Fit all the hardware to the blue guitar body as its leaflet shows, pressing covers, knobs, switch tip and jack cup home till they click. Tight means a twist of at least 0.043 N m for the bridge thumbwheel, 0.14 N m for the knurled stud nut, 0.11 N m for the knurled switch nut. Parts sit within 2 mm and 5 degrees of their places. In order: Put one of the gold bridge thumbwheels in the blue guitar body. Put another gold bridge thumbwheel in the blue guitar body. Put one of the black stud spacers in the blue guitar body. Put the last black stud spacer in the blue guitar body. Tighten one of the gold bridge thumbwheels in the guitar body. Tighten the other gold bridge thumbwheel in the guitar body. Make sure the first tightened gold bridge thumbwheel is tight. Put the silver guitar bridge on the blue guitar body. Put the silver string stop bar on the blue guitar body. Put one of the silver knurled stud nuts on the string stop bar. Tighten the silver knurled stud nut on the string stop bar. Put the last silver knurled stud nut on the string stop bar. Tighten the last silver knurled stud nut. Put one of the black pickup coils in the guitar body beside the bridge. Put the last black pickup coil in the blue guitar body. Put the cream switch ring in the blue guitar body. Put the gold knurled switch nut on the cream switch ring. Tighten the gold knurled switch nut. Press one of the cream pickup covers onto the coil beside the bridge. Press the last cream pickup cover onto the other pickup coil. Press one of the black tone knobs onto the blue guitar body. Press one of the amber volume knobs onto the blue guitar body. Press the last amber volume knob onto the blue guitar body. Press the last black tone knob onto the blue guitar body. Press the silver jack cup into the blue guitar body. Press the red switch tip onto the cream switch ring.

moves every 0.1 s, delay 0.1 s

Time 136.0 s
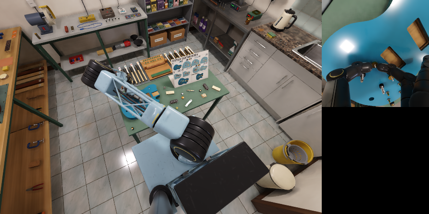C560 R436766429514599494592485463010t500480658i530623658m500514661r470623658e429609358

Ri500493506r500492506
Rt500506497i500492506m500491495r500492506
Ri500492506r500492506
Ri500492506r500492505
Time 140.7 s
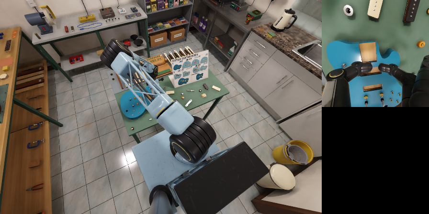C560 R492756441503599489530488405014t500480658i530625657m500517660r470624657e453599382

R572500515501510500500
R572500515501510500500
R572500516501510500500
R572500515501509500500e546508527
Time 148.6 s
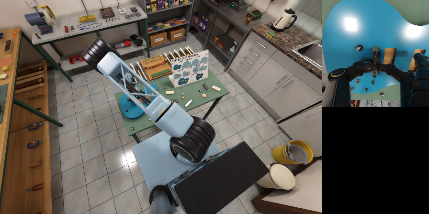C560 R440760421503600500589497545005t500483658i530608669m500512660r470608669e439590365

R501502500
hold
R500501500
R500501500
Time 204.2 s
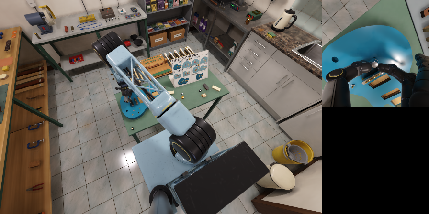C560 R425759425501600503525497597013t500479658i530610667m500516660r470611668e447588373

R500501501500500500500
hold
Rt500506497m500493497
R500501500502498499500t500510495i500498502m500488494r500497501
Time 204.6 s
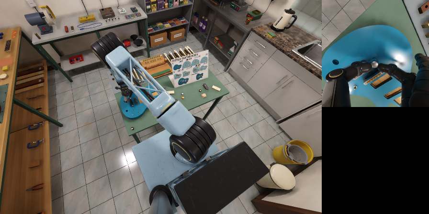C560 R425759425501600503526497596013t500479658i530610667m500516660r470611668e447588373

R500501500503499499500t500512494i500496503m500484492r500495503
Ri500494504m500484491r500492505
Ri500492505r500492505
Ri500492505r500492505
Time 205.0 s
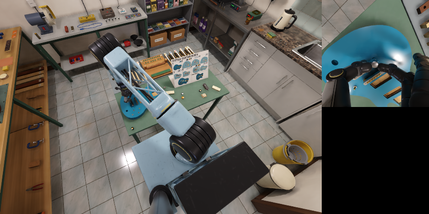C560 R425759425502600506526494596013t500480659i530605671m500516660r470604672e445587371

Ri500491504r500494503
hold
Ri500495502r500497501
R500502501500503500500r500497501
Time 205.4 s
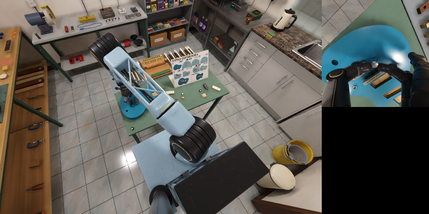C560 R425759425502600505526494596013t500480659i530596675m500516660r470598675e445587371

R500502501500510500500
R500502501500516500500
R500502501500519499500
R500502501500519499500
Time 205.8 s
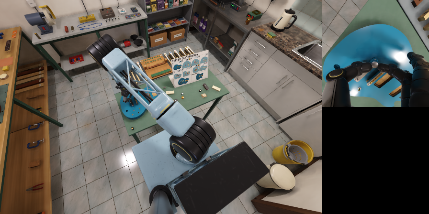C560 R425759425503600505545494589013t500480659i530595676m500516660r470595676e442589369

R500502501500519500500
R500502501500519500500
R500501501500519500500
R500501501501519499500
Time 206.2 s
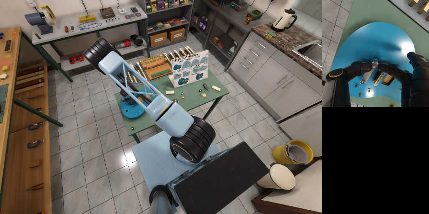C560 R425759425504600504568495573013t500480659i530595676m500516660r470595676e439590366

R500502501501519499500
R500502501500519500500
R501501501500519500500
R501501500500519500500
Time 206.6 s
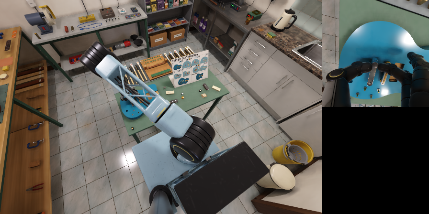C560 R425759425505600503585494552012t500480659i530595676m500515660r470595676e436592362

R501501500500519499500
R501501500500519499500
R501501500500519500500
R501501500500519500500
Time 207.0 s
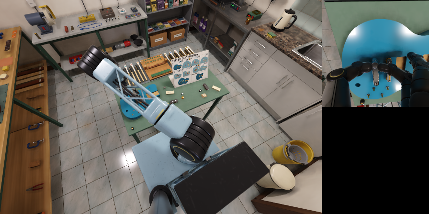C560 R425759425506600501596494527011t500481658i530595676m500515660r470595676e433594359

R501501500500519500500
R501501500500516499500
hold
hold
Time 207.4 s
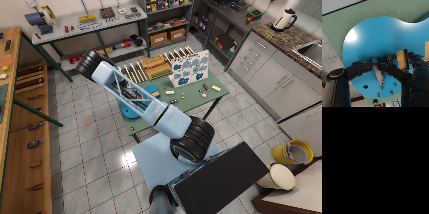C560 R425759425507600500600493506011t500481658i530595676m500515660r470595676e431596358

R500500500
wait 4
Rt500509495m500486492r500499500
Rt500504498m500494497
Rt500499500m500500501r500501500
Rm500501500r500501500
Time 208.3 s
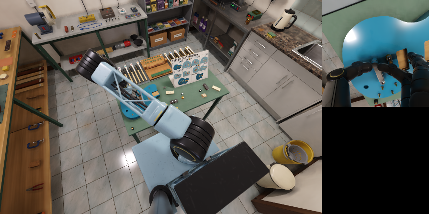C560 R425759425507600500600493507011t500481658i530595676m500515661r470594676e431596357

hold
Rt500498500m500502500
Rt500497500i500512494m500504500r500512494
Rt500498500i500517491r500519489
Ri500517490r500519489
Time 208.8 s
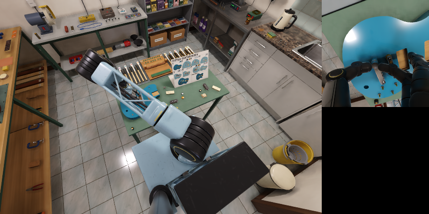C560 R425759425507600500600493507016t500478658i530601673m500518661r470601673e431597357

Ri500516489r500515489
Ri500514490r500511491
Ri500510492r500505495
Ri500506495r500503497
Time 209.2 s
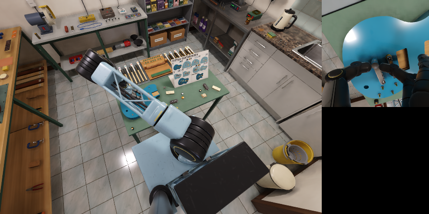C560 R425759425507600500600493507019t500478658i530621660m500520661r470617663e431597357

hold
Rm500500499r500504497
Rr500506495
R500495500r500505496
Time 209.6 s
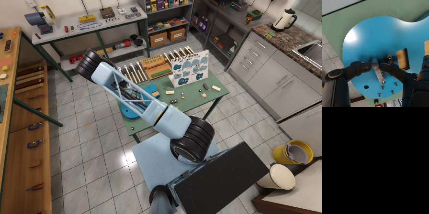C560 R425759425507600500600493507019t500478658i530625657m500520660r470617664e431597357

R501489500t500499500m500501500r500505496
R511483502500499500500m500502500r500505496
R526481504500498500500r500505496
R544483509500496501500
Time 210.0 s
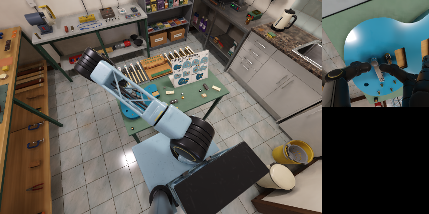C560 R428754426507600500599493508020t500477658i530625657m500521660r470622660e434590358

R557487511500494501500r500502498
R566493512499493500500r500502498
R568496512499493500500
R568499512500493500500r500503497
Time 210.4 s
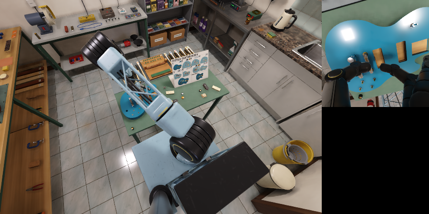C560 R451750430506600500599494516021t500477658i530625657m500522660r470622659e448581371

R568499513500493500500
R569500512500493500500
R568500513499492501500
R568500513500492501500
